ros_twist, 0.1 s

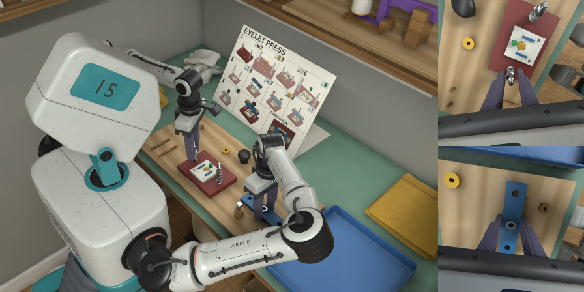R 426 -175 27, 0 -1 -100, -100 0 0, 38. L 395 110 76, 0 0 -100, -87 -50 0, 27. Base. Camera -177 -689 1031, 47 55 -69, 76 -65 -1

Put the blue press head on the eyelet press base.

right_twist: {linear: {x: 0.000, y: 0.000, z: 0.000}, angular: {x: 0.00, y: 0.00, z: 0.00}}
right_gripper: {position: 0.028}
left_twist: {linear: {x: 0.000, y: 0.000, z: 0.000}, angular: {x: 0.00, y: 0.00, z: 0.00}}
left_gripper: {position: 0.029}
cmd_vel: {linear: {x: 0.000, y: 0.000}, angular: {z: 0.00}}
